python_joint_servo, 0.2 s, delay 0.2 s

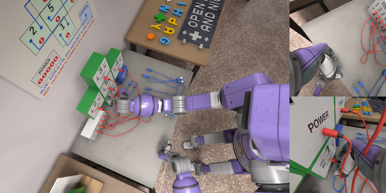R joints 65 9 -3 61 -27 -90 123, 632 -370 79, 50 -8 -86, -44 -88 -17, 12, tips 17 28 107, 18 66 108, 6 43 74, -10 40 66. L joints 75 32 -83 121 42 -70 146, 370 -71 91, -14 -80 -58, -56 -41 72, 12, tips 17 -28 107, 17 -66 108, 6 -44 74, -10 -40 66. Torso joints 442. Base. Camera 479 26 1094, -2 -36 -93, -100 8 -1
right.servo_j([1.135, 0.158, -0.047, 1.068, -0.478, -1.578, 2.146])
right.gripper.move(0.012)
right.move_thumb(0.017, 0.028, 0.107)
right.move_index(0.018, 0.066, 0.108)
right.move_middle(0.006, 0.043, 0.074)
right.move_ring(-0.010, 0.040, 0.066)
left.servo_j([1.308, 0.563, -1.445, 2.109, 0.733, -1.214, 2.552])
left.gripper.move(0.012)
left.move_thumb(0.017, -0.028, 0.107)
left.move_index(0.017, -0.066, 0.108)
left.move_middle(0.006, -0.044, 0.074)
left.move_ring(-0.010, -0.040, 0.066)
torso.move(0.442)
base.move(0.000, 0.000, 0.000)

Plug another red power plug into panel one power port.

right.servo_j([1.129, 0.157, -0.047, 1.056, -0.481, -1.547, 2.164])
right.gripper.move(0.011)
right.move_middle(0.006, 0.044, 0.073)
left.move_thumb(0.017, -0.027, 0.107)
left.move_index(0.018, -0.066, 0.108)
